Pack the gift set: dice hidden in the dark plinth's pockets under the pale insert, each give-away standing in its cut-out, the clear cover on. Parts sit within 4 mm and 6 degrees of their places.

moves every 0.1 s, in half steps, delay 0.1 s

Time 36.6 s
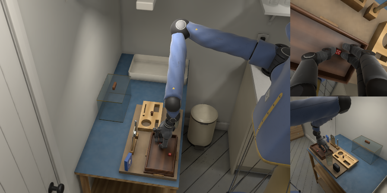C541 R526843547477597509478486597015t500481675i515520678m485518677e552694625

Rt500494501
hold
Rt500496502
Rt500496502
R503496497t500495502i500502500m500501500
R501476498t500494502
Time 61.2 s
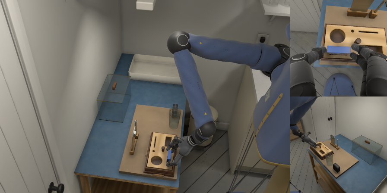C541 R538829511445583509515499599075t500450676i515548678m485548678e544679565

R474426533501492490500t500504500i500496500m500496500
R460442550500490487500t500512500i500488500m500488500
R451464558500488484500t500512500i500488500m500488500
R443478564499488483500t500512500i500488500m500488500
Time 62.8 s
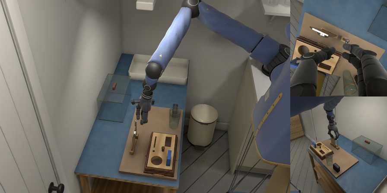C541 R496806561486599497479500598019t500480675i515522677m485521677e565667639

R485522514t500497501
R496518502
hold
hold
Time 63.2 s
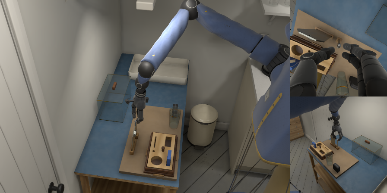C541 R491810566491600496475501597022t500477676i515522678m485522678e564670638

hold
R503512497
R501526496500500503500
R501532496
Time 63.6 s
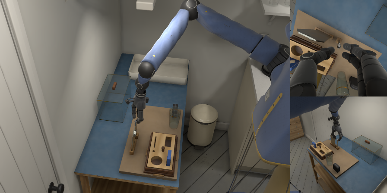C541 R491811566490599497475501597023t500476677i515522678m485522678e564671638

R500528497
R500524497
R501522496
R501512496
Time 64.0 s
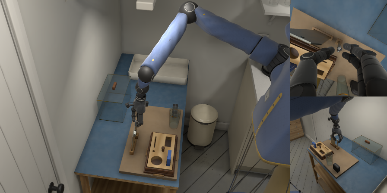C541 R491818566489599497475501597023t500476677i515522678m485522678e562675638

R501502498
hold
Rt500505500i500495500m500495500
hold
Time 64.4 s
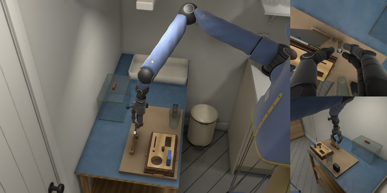C541 R491820565489599497475501597023t500476677i515522678m485522678e561677638

Rt500505500i500494500m500495500
Rt500505500i500494500m500495500
Rt500505500i500494500m500495500
Rt500505500i500494500m500495500
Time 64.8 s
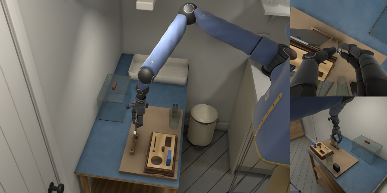C541 R491820565489599497475501597011t500482677i515516678m485516678e562677638

Rt500505500i500494500m500495500
Rt500500499i500499500m500495500
Rt500502499i500497499m500499500
Rt500505498i500495498m500499499
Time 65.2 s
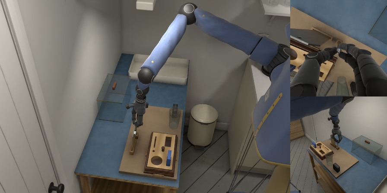C541 R491820565489599497475501597003t500486677i515512679m485510678e562677638

Rt500508497i500493497m500497498
Rt500508497i500492497
hold
hold
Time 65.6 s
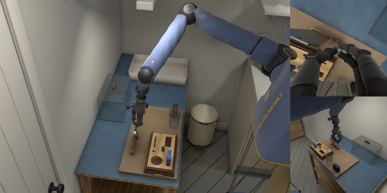C541 R491820566489599497475501597000t500487676i515512679m485508677e562677638

R501478498
R503454497t500506498e507472498
R502428494
R508412488
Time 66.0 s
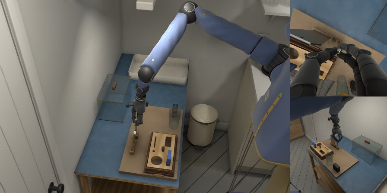C541 R491816566489599497475500597000t500488676i515512679m485507676e563673638

R518408476
R530414462501502498500
R544436443
R554460428501504498500
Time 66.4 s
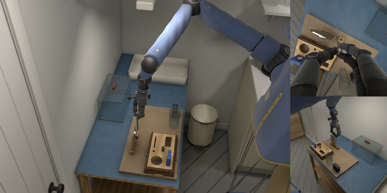C541 R494798561489599497476500597000t500488676i515512679m485507676e567662638

R561486420e487488466
R562500419498504499500e483496462
R565508418i500491496
R562514421501502498500
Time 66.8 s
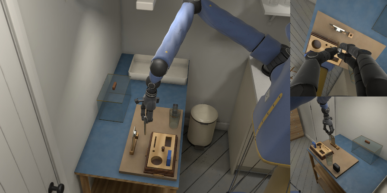C541 R506793545489599497478500598000t500488676i515512679m485507676e565658631

R554532431501502498500
R543546444
R526548467498502499500
R512542486
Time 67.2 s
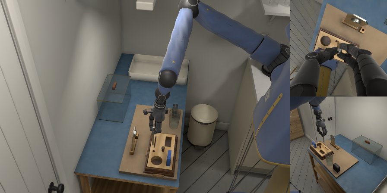C541 R517800531489599498480500598000t500488676i515512679m485507676e559661622

R504522498
R503506500
hold
hold
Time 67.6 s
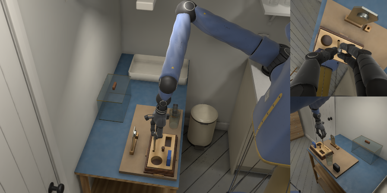C541 R518806530490599497481501598000t500488676i515512679m485507676e557666621

R500500497
R500504497502500501500
R500508497
R500508497500500503500
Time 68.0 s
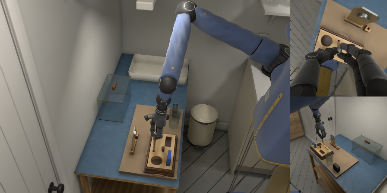C541 R518806530490599498480500598000t500488676i515512679m485507676e556666620

R500508497500500503500
R503510497
R503510497502500501500
R503510497
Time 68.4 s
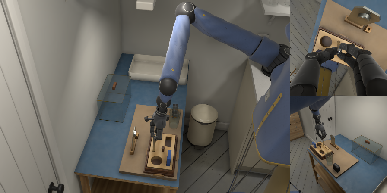C541 R518808530488599498480500598000t500488676i515512679m485507676e556668620

R503508497
R503508497
R501508498
R501510498
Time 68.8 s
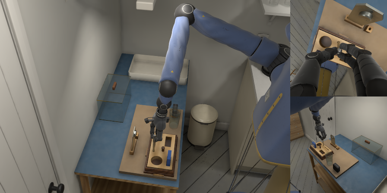C541 R518811530488599498481499598000t500488676i515512679m485507676e555669619

R503508497
R501508496e497504497
R501508496
R503508497
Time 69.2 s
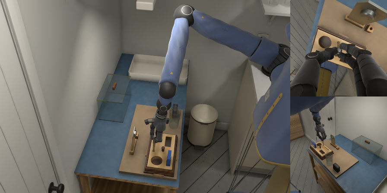C541 R518814530488599498481499598000t500488676i515512679m485507676e554671619

R503510500
R501508498
hold
hold
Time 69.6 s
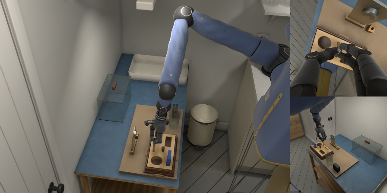C541 R518816530488599498480499598000t500488676i515512679m485507676e554672618

hold
Rt500503499i500494498
Rt500501500i500499500
Rt500499500i500501500m500501500
Rt500498500i500502500m500503500
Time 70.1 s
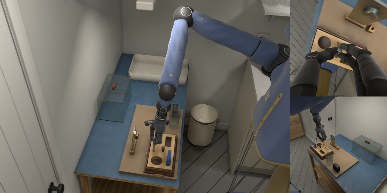C541 R518816529488599498480499598000t500488677i515513679m485507676e554672618

Rt500496499i500503499m500505500
Rt500494499i500506499m500508500
Rt500494500i500506499m500509501
Ri500504499m500507501
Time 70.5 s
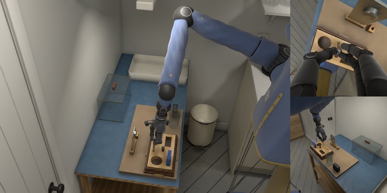C541 R518816529488599498481499598008t500483676i515517679m485511676e554672618

Rm500505501
Rt500499500m500503501
Ri500499500
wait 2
R501476498
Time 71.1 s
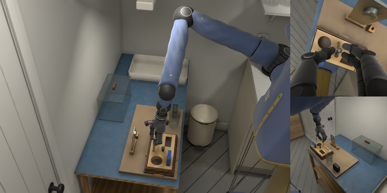C541 R518816529488599498481499598018t500479676i515520678m485519678e554672618

R500452500500502500500
R495430503497510497500
R488424508492520493500
R484440515491530492500
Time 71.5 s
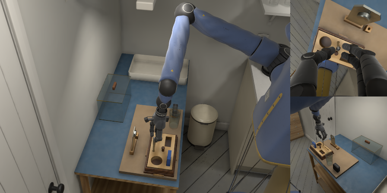C541 R517808530488599498483500599018t500479676i515519678m485519678e556667620

R480460517491534489500t500495500i500505500m500505500
R479478516491534489500t500487500i500513500m500513500e511512533
R480486514488536490500t500487500i500513500m500513500e511516536
R483490514489536491500e510524538
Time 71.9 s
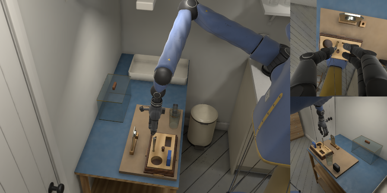C541 R513798534494600493507508599029t500473677i515525678m485525678e560666629

R483492514489534491500e510526538
R483496517489534491500
R483498517489536491500
R484500515489534491500
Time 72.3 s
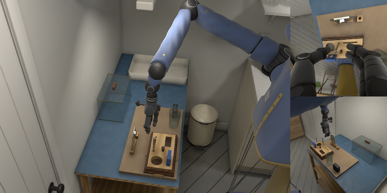C541 R509797537499599485534515593046t500465676i515533678m485533678e563670636

R484502513489534491500
R484504513489534491500
R485504514488536490500
R484502515489536491500
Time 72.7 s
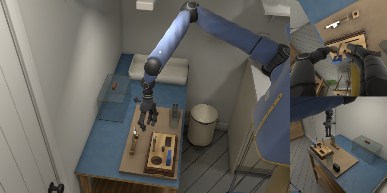C541 R506798540501598478555518582046t500465676i515533678m485533678e565677644

R484504515489534491500
R484502513488534492500
R485504514489534491500
R484504515489536491500e517532533
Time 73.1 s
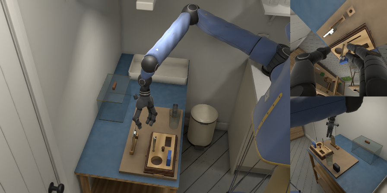C541 R501799544501595469578519560046t500465676i515533678m485533678e568685651

R485504514489536491500
R485504514489534491500
R484504515488534492500
R484504515488536492500
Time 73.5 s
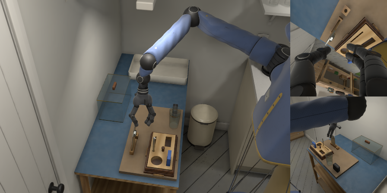C541 R498800548498592462592517536046t500465676i515533678m485533678e572691658

R483504517489536491500
R483508514488534490500
R482512511489534491500
R482522506489534491500
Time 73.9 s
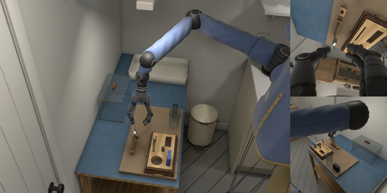C541 R493802552494589455599512510046t500465676i515533678m485533678e576699664

R480530499490532494500e508540512
R485538490493522496500
R492536482497510497500
R497524485500504500500
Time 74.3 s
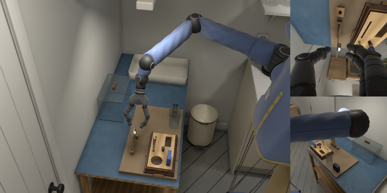C541 R489808552489586451599506487046t500465676i515533678m485533678e577706666

hold
hold
hold
hold
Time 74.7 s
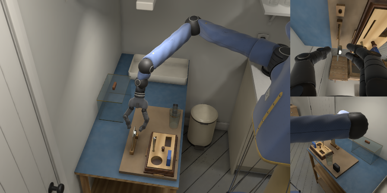C541 R488812550488586451599505485046t500465676i515533678m485533678e576709665

hold
R496514489
R494530479
R494538474501498498500
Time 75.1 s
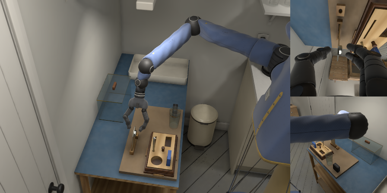C541 R488813550488586451599506486046t500465676i515533678m485533678e575709664

R495538475
R498534477
R499526483
R501512490
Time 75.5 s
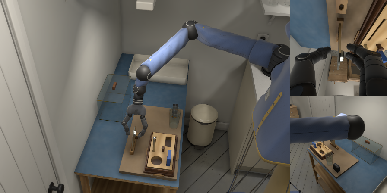C541 R487821545489586451599505487046t500465676i515533678m485533678e572714660

hold
hold
Rt500504500i500496500m500496500
Rt500505500m500495500
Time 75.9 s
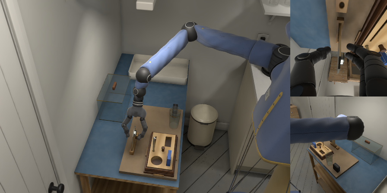C541 R486823544489586451599505487046t500465676i515533678m485533678e571716659

Rt500505500i500495500m500495500
Rt500505500i500496500m500495500
Rt500505500i500496500m500495500
Rt500505500i500496500m500495500
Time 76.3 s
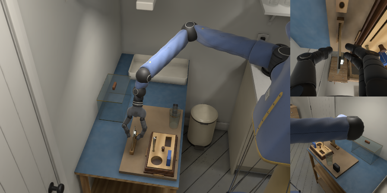C541 R486823544489586451599505486035t500471676i515528678m485528678e571716659

Rt500505500i500496500m500495500
Rt500504500i500496500m500495500
Rt500504500i500496500m500495500
Rt500504500i500496500m500495500
